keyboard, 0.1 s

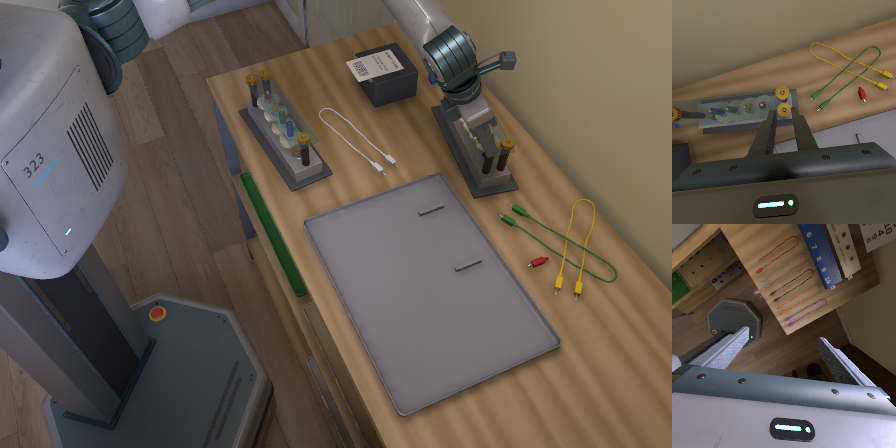R -312 562 38, 0 100 0, -26 0 -97, 128. L 278 884 847, 41 91 10, 25 -1 -97, 28. Base. Camera 1789, -2 80 59, 100 2 0

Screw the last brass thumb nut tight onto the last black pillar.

L> d2 q3 x1
